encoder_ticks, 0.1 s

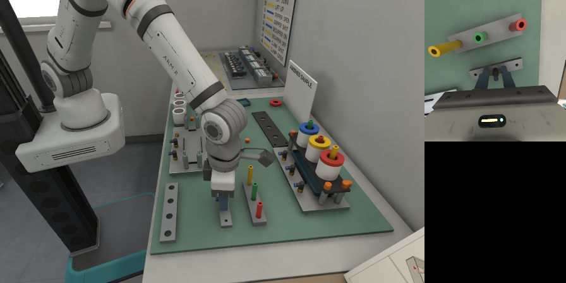R joints 55 43 94 0 43 -30, 395 -474 855, 0 0 -100, -42 -91 0, 28. Torso joints 488. Base. Camera 260 -814 1302, 25 76 -59, 94 -33 -3
2670,2542,3115,2046,2537,1710,28,488,0,0,2048

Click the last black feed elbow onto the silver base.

2670,2541,3115,2046,2537,1710,0,488,0,0,2048
